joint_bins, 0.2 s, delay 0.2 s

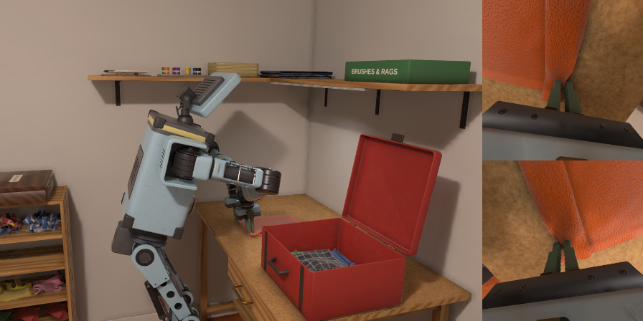R joints 95 7 -111 99 -116 72 11, 386 20 22, 14 -1 -99, 99 -2 14, 9. L joints 91 48 -108 121 54 -69 -7, 375 200 22, 13 -1 -99, -99 1 -13, 9. Torso joints 468. Base. Camera -198 -1783 767, 28 94 -21, 96 -28 2

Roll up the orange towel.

128 129 128 128 128 128 128 17 128 127 128 128 128 126 129 18 128 128 128 128
